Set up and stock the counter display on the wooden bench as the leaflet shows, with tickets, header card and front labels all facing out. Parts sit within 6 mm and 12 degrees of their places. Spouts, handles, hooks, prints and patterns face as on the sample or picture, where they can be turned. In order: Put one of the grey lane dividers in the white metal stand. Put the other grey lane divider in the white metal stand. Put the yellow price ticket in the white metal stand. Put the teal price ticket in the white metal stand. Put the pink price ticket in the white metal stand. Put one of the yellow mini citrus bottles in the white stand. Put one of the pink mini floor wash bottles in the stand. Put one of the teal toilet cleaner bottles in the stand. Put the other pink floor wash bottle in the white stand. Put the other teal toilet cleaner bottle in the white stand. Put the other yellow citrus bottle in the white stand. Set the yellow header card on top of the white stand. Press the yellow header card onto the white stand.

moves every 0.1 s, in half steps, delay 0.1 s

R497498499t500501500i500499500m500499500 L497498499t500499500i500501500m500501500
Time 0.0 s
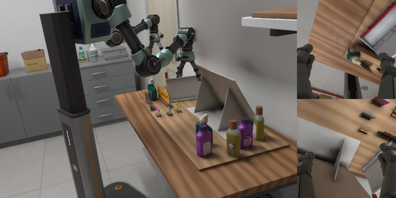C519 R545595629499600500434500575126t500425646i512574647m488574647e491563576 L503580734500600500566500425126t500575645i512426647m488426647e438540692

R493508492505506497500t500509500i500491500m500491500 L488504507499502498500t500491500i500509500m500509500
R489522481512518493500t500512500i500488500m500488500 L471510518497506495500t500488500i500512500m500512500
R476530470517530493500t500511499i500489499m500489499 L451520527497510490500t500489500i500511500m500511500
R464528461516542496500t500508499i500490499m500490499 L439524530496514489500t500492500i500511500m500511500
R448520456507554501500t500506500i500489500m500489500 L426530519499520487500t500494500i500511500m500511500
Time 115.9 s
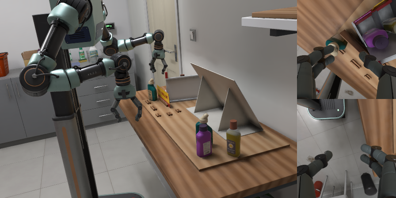C519 R466602519500600500600500503057t500463645i512536646m488536646e395545484 L499602703490599509582514445049t500534646i512468646m488468647e424549706

L449504508500506504500
L471512505
L489518501
L497514499501500502500
hold
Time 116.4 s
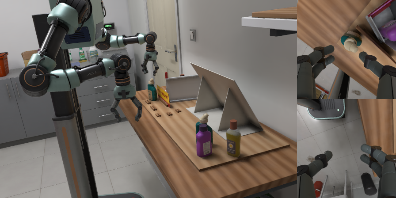C519 R467602519500600500600500503057t500463645i512536646m488536646e395545484 L490605705487599510580516442049t500534646i512468646m488468647e419545710

hold
hold
L498514501
L500532500500502500500
L499546498
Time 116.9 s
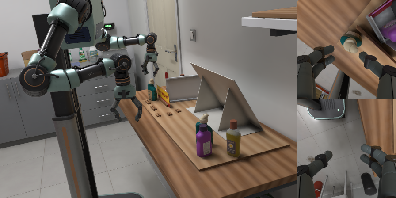C519 R467602519500600500600500503057t500463645i512536646m488536646e395545484 L490607705487599510579517442049t500534646i512468646m488468647e419548707

L500546500499502498500
L500540500
L499532498
L499522498
L498516501
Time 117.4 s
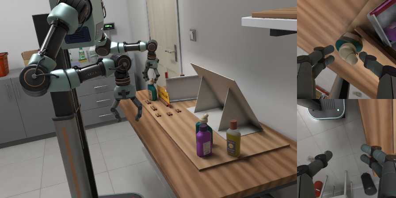C519 R467602519500600500600500503057t500463645i512536646m488536646e395545484 L490618705487599510579516440049t500534646i512468646m488468647e419553701

L498508501
hold
hold
L499498498t500496500i500504500m500504500
Lt500495500i500505500m500505500
Lt500495500m500505500
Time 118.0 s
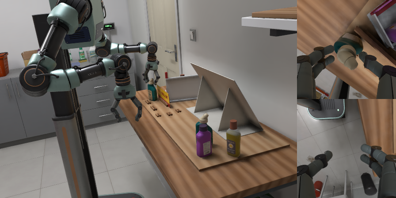C519 R467602519500600500600500503057t500463645i512536646m488536646e395545484 L490620705487599510579516440046t500532646i512469646m488469647e419553700

Lt500495500i500505500m500505500
Lt500495500i500505500m500505500
Lt500495500m500505500
Lt500499500i500505500m500505500
Lt500501500i500505500m500505500
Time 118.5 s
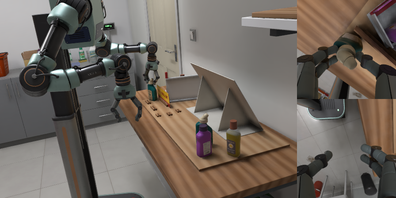C519 R467602519500600500600500503057t500463645i512536646m488536646e395545484 L490620705487599510579516440033t500526646i512476647m488477647e419553700

Lt500496499i500502500m500502500
Lt500488497i500505498m500506498
Lt500481494i500510497m500510497
Lt500481493i500512496m500512496
L498496501t500481493i500514495m500514495
